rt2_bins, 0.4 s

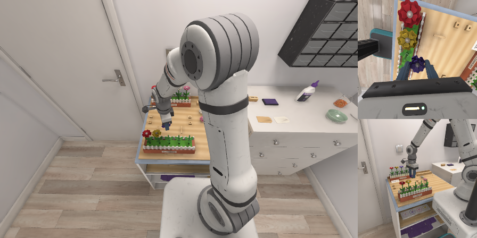R 434 237 202, 0 -1 -100, 95 31 0, 40. Base. Head 2 51. Camera 0 153 793, 63 2 -78, 3 -100 0

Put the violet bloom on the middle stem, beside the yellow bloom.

0 126 131 127 128 127 129 166 128 128 128 128 128
